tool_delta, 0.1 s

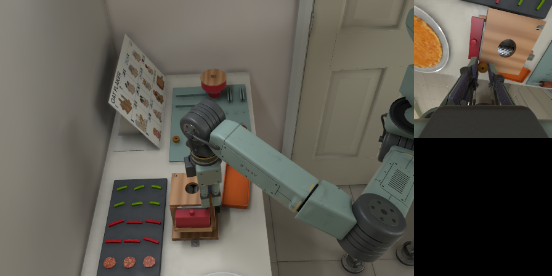R -37 819 586, 0 100 0, -17 0 99, 20. Camera 1728, -4 73 69, 100 5 0

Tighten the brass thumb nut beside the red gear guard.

R501499500500501521480
